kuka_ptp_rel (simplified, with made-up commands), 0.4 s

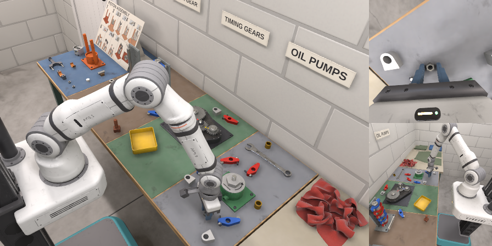R joints 45 49 107 0 24 -25, 422 -359 14, -1 0 -100, 33 95 0, 31. Torso joints 558. Base. Camera 0 -792 1009, 43 59 -68, 81 -58 1

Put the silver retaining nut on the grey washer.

GRIP(0.0)
